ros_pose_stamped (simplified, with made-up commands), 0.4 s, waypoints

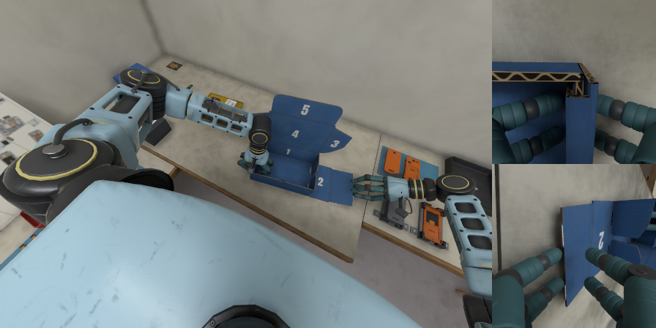R 467 -231 32, -14 75 -64, -12 63 77, 24, tips 19 -20 131, 19 20 131, -19 19 131, -19 -20 131. L 373 135 -2, -11 -3 -99, -19 98 0, 19, tips 19 18 109, 19 -18 109, -19 -18 109, -19 18 109. Base. Head 29 63. Camera 106 29 601, 40 22 -89, 48 -88 0
right_pose: {position: {x: 0.4673, y: -0.2307, z: 0.0317}, orientation: {x: 0.085, y: -0.902, z: -0.422, w: 0.040}}
right_gripper: {position: 0.0236}
right_thumb: {thumb_x: 0.0186, thumb_y: -0.0201, thumb_z: 0.1313}
right_index: {index_x: 0.0186, index_y: 0.0197, index_z: 0.1308}
right_middle: {middle_x: -0.0186, middle_y: 0.0194, middle_z: 0.1312}
right_ring: {ring_x: -0.0186, ring_y: -0.0197, ring_z: 0.1309}
left_pose: {position: {x: 0.3731, y: 0.1348, z: -0.0024}, orientation: {x: 0.097, y: -0.994, z: 0.007, w: 0.056}}
left_gripper: {position: 0.0192}
left_thumb: {thumb_x: 0.0186, thumb_y: 0.0178, thumb_z: 0.1094}
left_index: {index_x: 0.0186, index_y: -0.0176, index_z: 0.1091}
left_middle: {middle_x: -0.0186, middle_y: -0.0176, middle_z: 0.1086}
left_ring: {ring_x: -0.0186, ring_y: 0.0178, ring_z: 0.1090}
base: {forward: 0.0000, left: 0.0000, turn_left: 0.000}
head: {pan: 0.499, tilt: 1.098}

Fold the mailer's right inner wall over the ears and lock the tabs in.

right_pose: {position: {x: 0.4664, y: -0.2220, z: 0.0301}, orientation: {x: 0.084, y: -0.902, z: -0.422, w: 0.040}}
right_thumb: {thumb_x: 0.0186, thumb_y: -0.0199, thumb_z: 0.1315}
right_index: {index_x: 0.0186, index_y: 0.0200, index_z: 0.1309}
right_middle: {middle_x: -0.0186, middle_y: 0.0197, middle_z: 0.1310}
right_ring: {ring_x: -0.0186, ring_y: -0.0199, ring_z: 0.1308}
left_pose: {position: {x: 0.3715, y: 0.1343, z: -0.0100}, orientation: {x: 0.095, y: -0.993, z: 0.006, w: 0.067}}
left_gripper: {position: 0.0196}
left_thumb: {thumb_x: 0.0186, thumb_y: 0.0174, thumb_z: 0.1090}
left_index: {index_x: 0.0186, index_y: -0.0174, index_z: 0.1090}
left_middle: {middle_x: -0.0186, middle_y: -0.0346, middle_z: 0.1196}
left_ring: {ring_x: -0.0186, ring_y: 0.0175, ring_z: 0.1089}
